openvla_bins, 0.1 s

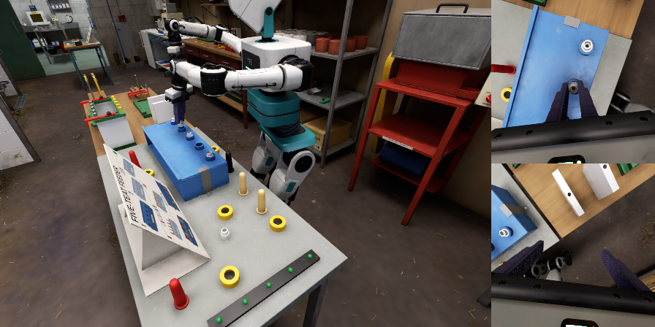R -364 -494 1375, 4 82 57, 17 -57 80, 128. L -320 -213 1166, -18 72 67, 52 -51 69, 20. Base. Camera 643, -4 -82 -57

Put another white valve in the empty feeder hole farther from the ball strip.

128 128 128 128 128 128 255 128 131 130 128 128 128 28 128 128 128
